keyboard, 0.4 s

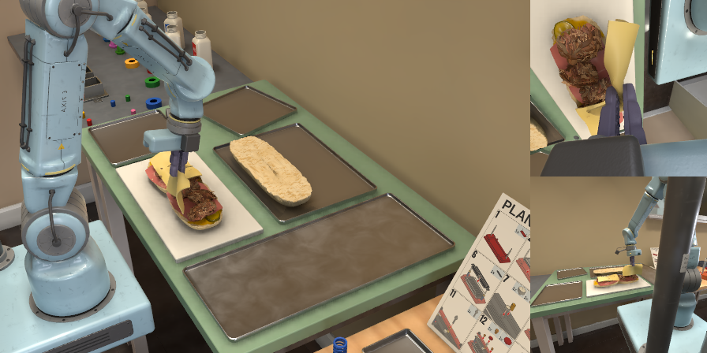R -209 763 1208, -20 97 -14, -81 -24 -54, 5. Base. Camera 1787, -2 55 84, 100 4 0

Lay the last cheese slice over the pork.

> d19 f38 w21 e4 j1
